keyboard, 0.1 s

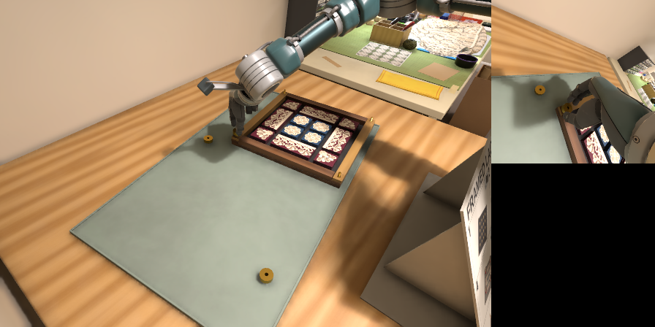R -3 456 662, -1 100 4, -21 -4 98, 22, tips 17 28 125, 23 64 126, 6 65 126, -10 43 56, -22 42 51. Base. Camera 522, 2 66 75, 100 -3 0

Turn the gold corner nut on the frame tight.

> q12 z11 index 0 2 0 ring 0 -1 3 little 0 -1 2
